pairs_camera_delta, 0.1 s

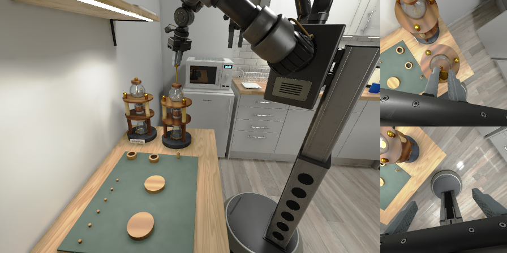R 240 -431 898, -3 88 47, 61 -35 71, 110. L -71 -326 871, -22 73 64, 75 -29 60, 18. Base. Camera 1361, 3 -88 -47

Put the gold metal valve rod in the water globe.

R: position x=+0 y=+0 z=-1 | L: position x=+1 y=+7 z=+4 rotation rx=+0.1 ry=+0.0 rz=+0.0 grip=-8 | base forward=+0 left=+0 turn_left=+0.0
